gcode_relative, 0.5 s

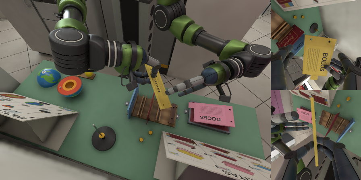R 418 332 314, -42 39 -82, 44 -70 -56, 1, tips 0 -10 145, 12 8 146, -12 8 147. L 410 424 275, 44 -68 -59, 64 -22 73, 121, tips 0 70 145, 12 -68 146, -12 -68 146. Base. Camera 684 419 653, -49 -26 -83, -45 89 -1

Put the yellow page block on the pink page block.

T1 G91 G1 X-0.1 Y-0.1 Z0.1 A0.0 B0.0 C0.0 S0.0
T2 G91 G1 X-33.3 Y56.7 Z-26.5 A13.1 B9.8 C12.6 S120.6
